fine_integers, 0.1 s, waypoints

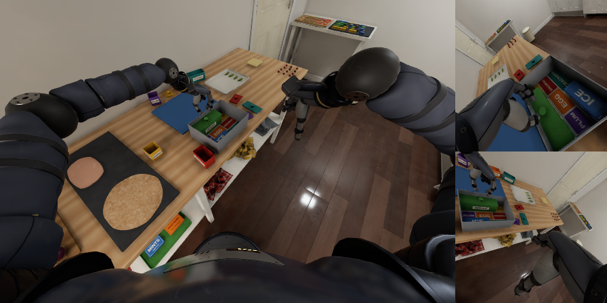R 446 -210 250, 0 0 -100, 100 0 0, 96, tips 15 -12 123, 21 106 124, 4 106 125, -13 107 122, -28 104 102. L 665 75 124, -4 -1 -100, -65 76 2, 26, tips 15 -26 124, 24 -68 125, 6 -67 125, -10 -40 66, -22 -39 59. Base. Camera 122 -3 570, 57 -3 -82, -5 -100 0
44606,-20970,24984,-22221,-22205,16,9600,1494,-1202,12307,2112,10563,12424,395,10632,12533,-1255,10667,12163,-2815,10435,10223,66499,7543,12438,10784,-29019,-39,2637,1516,-2593,12387,2366,-6752,12525,621,-6708,12522,-974,-4032,6611,-2165,-3852,5928,0,0,0

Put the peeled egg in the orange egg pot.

44576,-20994,24996,-22225,-22202,15,9600,1492,-1200,12307,2112,10562,12425,393,10631,12533,-1256,10666,12164,-2816,10434,10224,66461,7476,12428,10555,-29035,24,2711,1437,-2528,12486,2360,-6831,12517,618,-6715,12519,-984,-4118,6481,-2116,-3839,5920,-6492,-161,537
